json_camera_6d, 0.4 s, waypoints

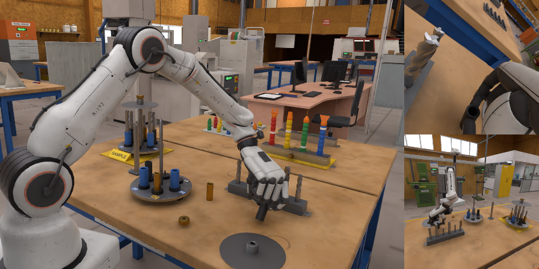R 192 229 999, -10 98 19, 67 21 -71, 10, tips 24 43 155, 25 86 157, 9 64 89, -14 60 80, -31 59 73. Base. Camera 539, 3 -96 -28
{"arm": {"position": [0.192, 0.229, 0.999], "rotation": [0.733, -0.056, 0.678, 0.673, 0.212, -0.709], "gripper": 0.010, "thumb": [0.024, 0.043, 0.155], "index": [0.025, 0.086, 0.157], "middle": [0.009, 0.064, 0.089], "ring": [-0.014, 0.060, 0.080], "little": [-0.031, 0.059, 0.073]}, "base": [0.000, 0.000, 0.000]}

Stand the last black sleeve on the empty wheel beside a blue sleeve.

{"arm": {"position": [0.182, 0.229, 0.990], "rotation": [0.740, -0.164, 0.652, 0.672, 0.218, -0.708], "gripper": 0.000, "thumb": [0.025, 0.050, 0.152], "index": [0.026, 0.080, 0.154], "middle": [0.009, 0.063, 0.090], "ring": [-0.015, 0.059, 0.081], "little": [-0.030, 0.059, 0.073]}, "base": [0.000, 0.000, 0.000]}
